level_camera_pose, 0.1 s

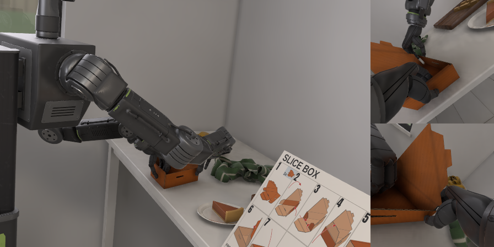R 97 570 1721, -20 97 14, -19 -18 97, 22, tips 12 24 104, 17 60 105, 3 58 105, -11 54 102, -24 56 92. L -31 584 1666, 9 99 -8, -94 5 -35, 9, tips 13 -31 103, 17 -52 104, 4 -53 104, -11 -53 101, -23 -52 92. Base. Camera 1469, 2 23 97, 99 -10 0
R524643680480597514481482597022t500500500i500500500m500500500r500500500l500500500 L492646666509599492406505465009t500500500i500500500m500500500r500500500l500500500 B500500500

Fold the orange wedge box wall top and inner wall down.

R524643680480597514481482597021t501500500i500499500 L492646666509599492406505465000t501483493i500512496m500506498r501501500l500501500
